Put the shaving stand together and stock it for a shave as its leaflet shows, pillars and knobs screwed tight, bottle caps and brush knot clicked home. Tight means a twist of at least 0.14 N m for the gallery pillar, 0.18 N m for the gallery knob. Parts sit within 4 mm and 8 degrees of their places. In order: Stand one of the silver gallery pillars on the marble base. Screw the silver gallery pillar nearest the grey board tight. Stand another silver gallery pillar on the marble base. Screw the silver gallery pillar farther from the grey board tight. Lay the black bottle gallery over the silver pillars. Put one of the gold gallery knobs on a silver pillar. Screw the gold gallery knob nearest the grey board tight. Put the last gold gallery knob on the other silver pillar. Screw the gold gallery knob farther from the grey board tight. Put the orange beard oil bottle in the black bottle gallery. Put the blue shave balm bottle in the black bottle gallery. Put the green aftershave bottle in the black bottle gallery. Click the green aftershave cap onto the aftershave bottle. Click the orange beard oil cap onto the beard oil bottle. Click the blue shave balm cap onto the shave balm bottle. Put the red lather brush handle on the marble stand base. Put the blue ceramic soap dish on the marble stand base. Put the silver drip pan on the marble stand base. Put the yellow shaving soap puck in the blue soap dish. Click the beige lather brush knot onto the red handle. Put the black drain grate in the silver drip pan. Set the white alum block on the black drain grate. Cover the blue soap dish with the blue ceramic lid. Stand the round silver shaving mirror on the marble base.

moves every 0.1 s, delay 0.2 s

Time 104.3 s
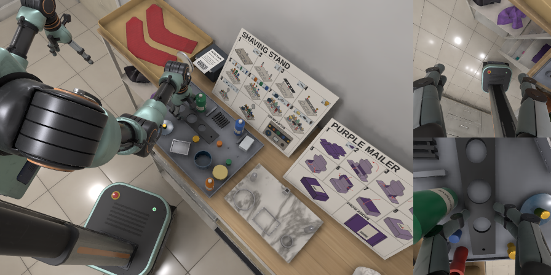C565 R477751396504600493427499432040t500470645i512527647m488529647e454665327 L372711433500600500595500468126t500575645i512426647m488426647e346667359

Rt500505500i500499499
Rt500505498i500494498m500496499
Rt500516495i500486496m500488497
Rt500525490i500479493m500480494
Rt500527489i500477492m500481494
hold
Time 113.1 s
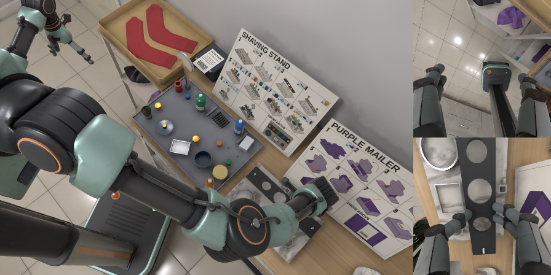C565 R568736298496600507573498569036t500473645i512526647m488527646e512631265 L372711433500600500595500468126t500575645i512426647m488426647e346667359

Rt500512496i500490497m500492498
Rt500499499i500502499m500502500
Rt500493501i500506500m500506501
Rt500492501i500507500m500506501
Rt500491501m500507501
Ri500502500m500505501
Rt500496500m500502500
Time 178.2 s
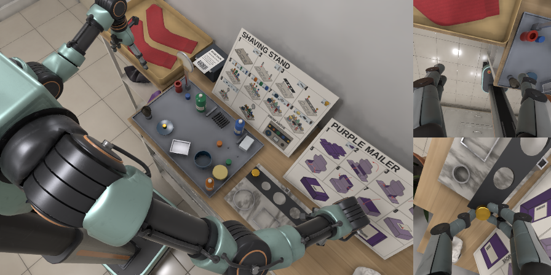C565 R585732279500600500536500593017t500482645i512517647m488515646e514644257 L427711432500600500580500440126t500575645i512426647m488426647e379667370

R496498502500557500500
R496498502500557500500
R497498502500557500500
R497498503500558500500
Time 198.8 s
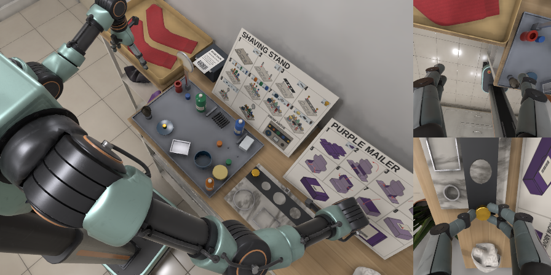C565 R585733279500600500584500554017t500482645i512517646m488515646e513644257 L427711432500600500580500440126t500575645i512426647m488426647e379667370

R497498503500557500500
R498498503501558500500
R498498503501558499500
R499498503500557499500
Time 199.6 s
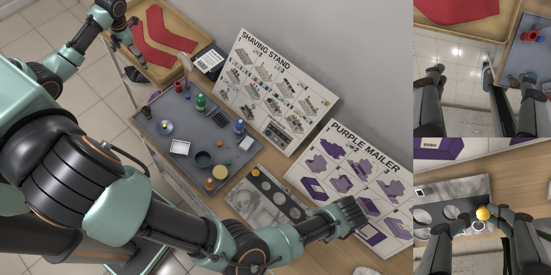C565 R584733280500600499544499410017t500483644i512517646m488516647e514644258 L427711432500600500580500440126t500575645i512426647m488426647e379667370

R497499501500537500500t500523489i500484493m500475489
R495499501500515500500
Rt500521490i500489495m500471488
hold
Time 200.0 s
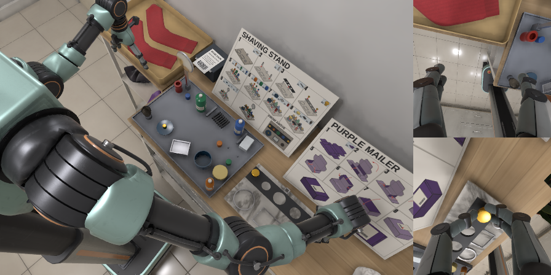C565 R586733280500600500483500402015t500484644i512512645m488520647e514644259 L427711432500600500580500440126t500575645i512426647m488426647e379667370

Rt500516493i500492497m500478492
Rt500506498i500497499m500492498
Rt500499500i500501500m500501500
Rt500498500i500502500m500502500
Rt500497500i500503500m500503500
Rt500496500i500504500m500503500
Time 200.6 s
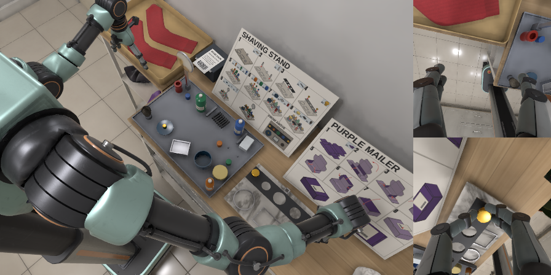C565 R586733280501600499481500402019t500483644i512514646m488523648e514644259 L427711432500600500580500440126t500575645i512426647m488426647e379667370

hold
Ri500503499
hold
R497499500
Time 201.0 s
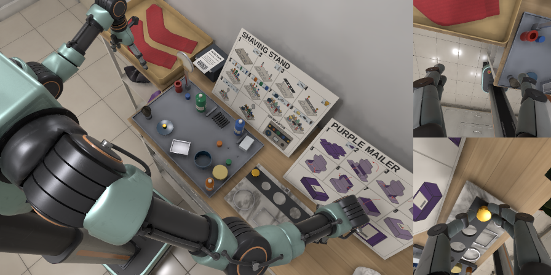C565 R585733281500600500481500402026t500479644i512519646m488525648e514644259 L427711432500600500580500440126t500575645i512426647m488426647e379667370

R498496500i500499499
R496485501500499500500t500501500
R493473502500498500500t500496500i500504500m500503499
R484464506500497500500t500494501i500507500
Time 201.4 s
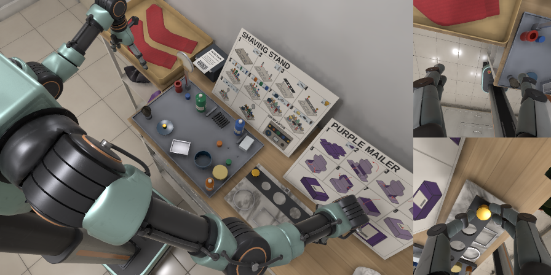C565 R584731281500600500481500402027t500479644i512520645m488526648e513644257 L427711432500600500580500440126t500575645i512426647m488426647e379667370

R472464511501496500500t500493501i500507501
R458469518501494500500i500505501m500501500
R448478523500492501500
R442486526500491501500i500501501
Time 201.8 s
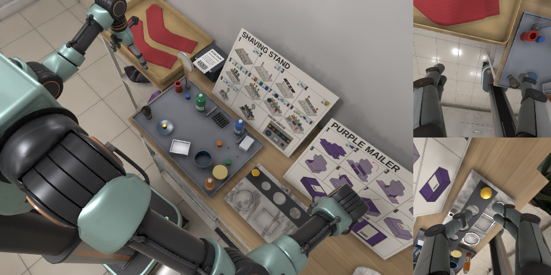C565 R574717285501600500487500401038t500472645i512527646m488528647e511637241 L427711432500600500580500440126t500575645i512426647m488426647e379667370

R443493526500491501500
R441498526501491501500
R442502526501490501500t500499500
R443505525500490500500
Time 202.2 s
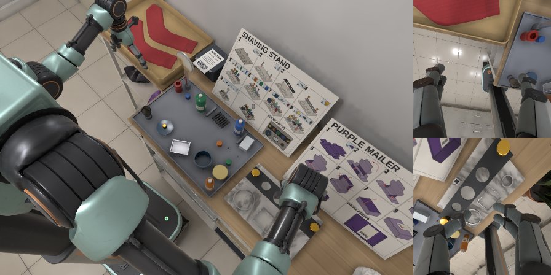C565 R550714297500600500500500400039t500472645i512528647m488528647e506636233 L427711432500600500580500440126t500575645i512426647m488426647e379667370

R442508526500490500500
R442510526500491500500
R443512526500492501500
R444514525500493500500
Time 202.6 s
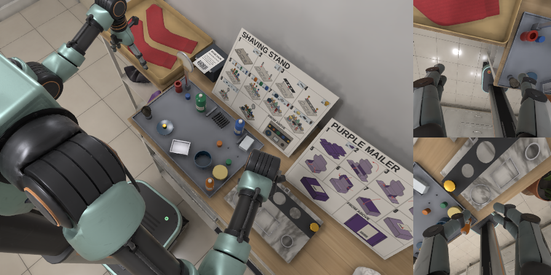C565 R526718307501600500515500401040t500471645i512528647m488528647e490652236 L427711432500600500580500440126t500575645i512426647m488426647e379667370

R448516524500494500500
R457517519500495500500
R470515513
R485510506500499500500
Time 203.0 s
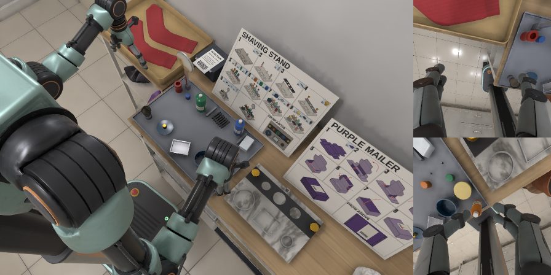C565 R505724317500600500524500403040t500471645i512528647m488528647e463666249 L427711432500600500580500440126t500575645i512426647m488426647e379667370

hold
R500500499
hold
hold
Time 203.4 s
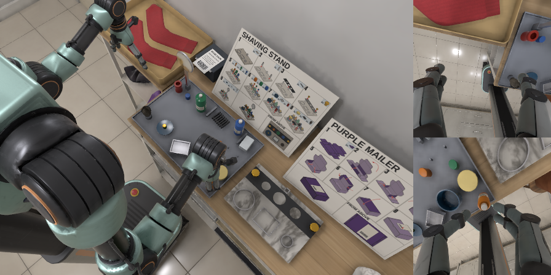C565 R502727319500600500524500403040t500471645i512528647m488528647e457668253 L427711432500600500580500440126t500575645i512426647m488426647e379667370

hold
R499500499
hold
hold
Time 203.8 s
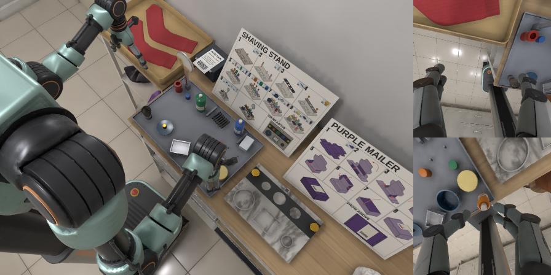C565 R502727319500600500524500403040t500471645i512528647m488528647e457668252 L427711432500600500580500440126t500575645i512426647m488426647e379667370

hold
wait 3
R500509498
R501518497
R500522497
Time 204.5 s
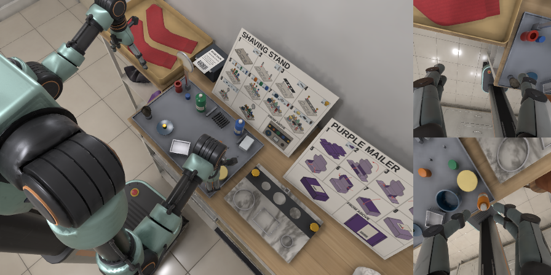C565 R502727319500600500524500403040t500471645i512528647m488528647e457668252 L427711432500600500580500440126t500575645i512426647m488426647e379667370

R500520499
R499514499
R499506500
hold
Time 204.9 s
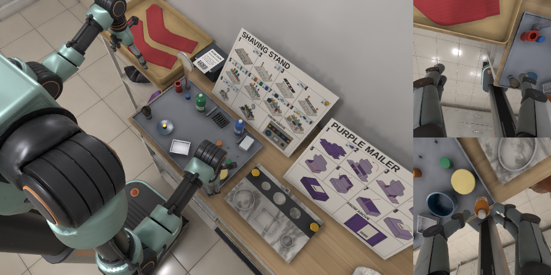C565 R502737318500600500524500403040t500471645i512528647m488528647e457668253 L427711432500600500580500440126t500575645i512426647m488426647e379667370

hold
hold
Rt500504500i500495500m500494500
hold
Rt500504500i500495500m500494500
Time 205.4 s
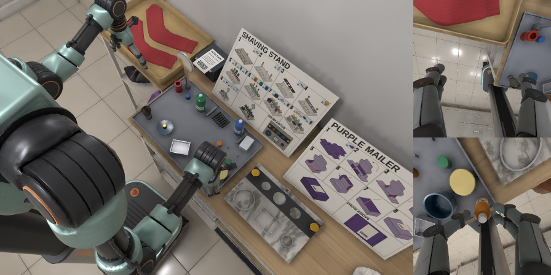C565 R502738318500600500524500403039t500471645i512527647m488527647e456668254 L427711432500600500580500440126t500575645i512426647m488426647e379667370

Rt500504500i500495500m500494500
Rt500504500i500495500m500494500
Rt500504500i500495500m500494500
Rt500504500i500495500m500494500
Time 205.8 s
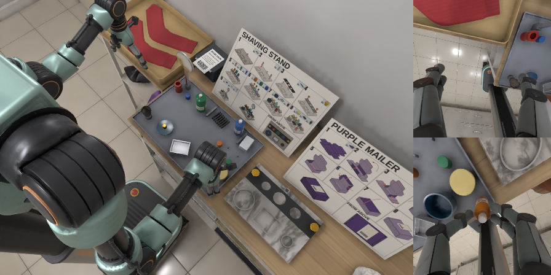C565 R502737318500600500524500403026t500477645i512520647m488520647e456668254 L427711432500600500580500440126t500575645i512426647m488426647e379667370

Rt500499500i500498500m500499499
Rt500509497i500493498m500492497
Rt500520492i500486494m500485493
Rt500527487i500481491m500479491
Rt500525488i500481492
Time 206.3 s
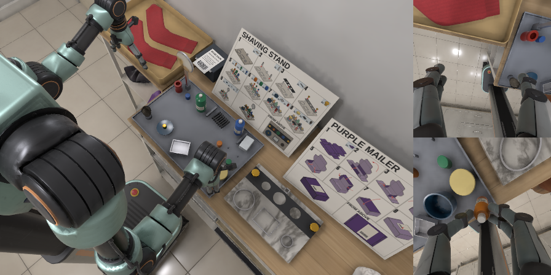C565 R502737318500600500524500403022t500478645i512518647m488517647e456668254 L427711432500600500580500440126t500575645i512426647m488426647e379667370

R500493498t500525488
R501483497500501500500i500481492
R510473492500502500500t500524489
R523468485500504500500
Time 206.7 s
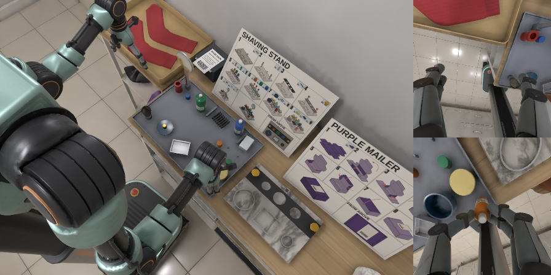C565 R502736318500600500524500403020t500480644i512517646m488517646e457668252 L427711432500600500580500440126t500575645i512426647m488426647e379667370

R537468481500506500500
R547472481499508501500
R554476486499509501500
R557481493499510500500
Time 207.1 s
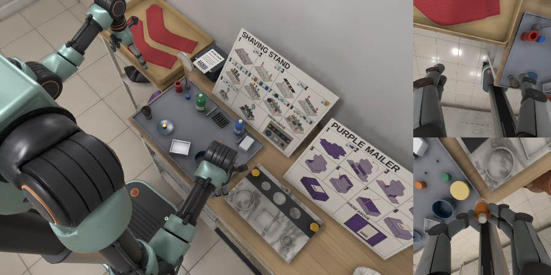C565 R514723312500600500517500402020t500480644i512517646m488517646e479660241 L427711432500600500580500440126t500575645i512426647m488426647e379667370

R557485502499510500500
R555489510500508500500
R546495513500506499500
R534501512
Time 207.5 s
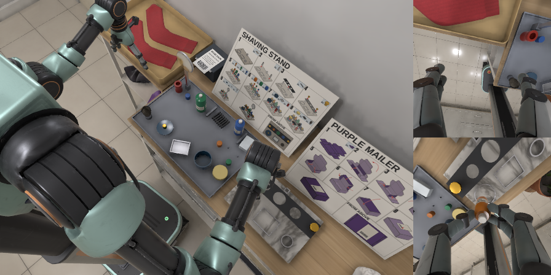C565 R538716310499600498503498400020t500480644i512517646m488517646e497653246 L427711432500600500580500440126t500575645i512426647m488426647e379667370

R517504508499502499500
R506502504
R499500501500500499500
hold
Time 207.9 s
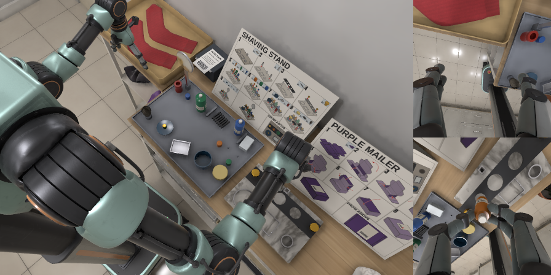C565 R551717315499600498498498400020t500480644i512517646m488517646e500655255 L427711432500600500580500440126t500575645i512426647m488426647e379667370

hold
hold
hold
hold
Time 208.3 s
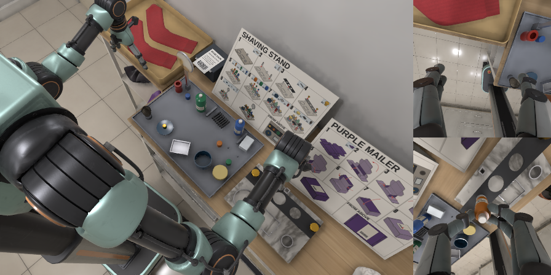C565 R551717315500600498498498400020t500480644i512517646m488517646e500655255 L427711432500600500580500440126t500575645i512426647m488426647e379667370

hold
R497502500501500499500
R496505500
R497507500501500499500
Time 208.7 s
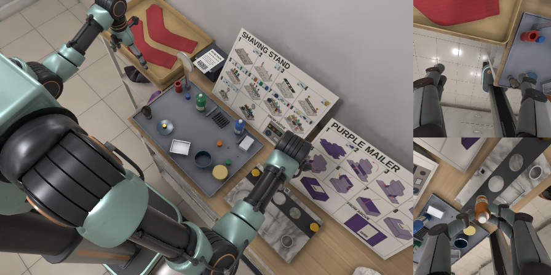C565 R551717315500600498498498400020t500480644i512517646m488517646e500655255 L427711432500600500580500440126t500575645i512426647m488426647e379667370

R498507500
R499506499
R499505499
R499505500
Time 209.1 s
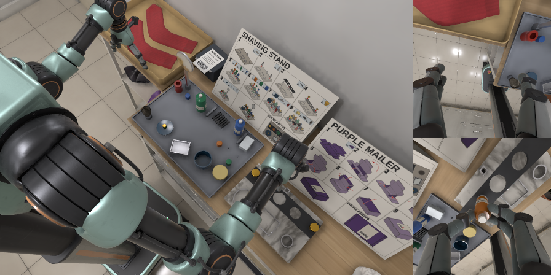C565 R550721315501600499498499400020t500480644i512517646m488517646e498656255 L427711432500600500580500440126t500575645i512426647m488426647e379667370

R498505500
hold
hold
hold
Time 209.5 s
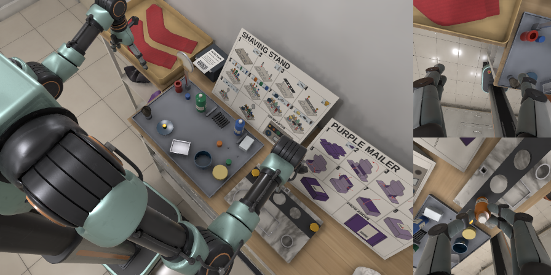C565 R551723315501600499498499400020t500480644i512517646m488517646e497657256 L427711432500600500580500440126t500575645i512426647m488426647e379667370

R499502499
R499506499
R499509500
R499511500
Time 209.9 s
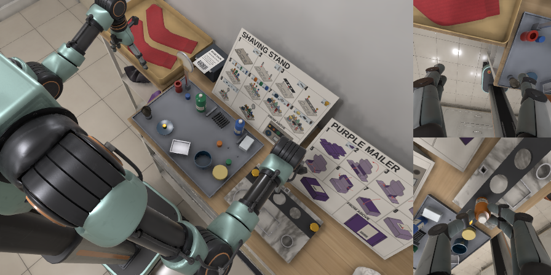C565 R550725315501600499498499400020t500480644i512517646m488517646e497657256 L427711432500600500580500440126t500575645i512426647m488426647e379667370

R499512500
R499512500
R499512500
R498512500
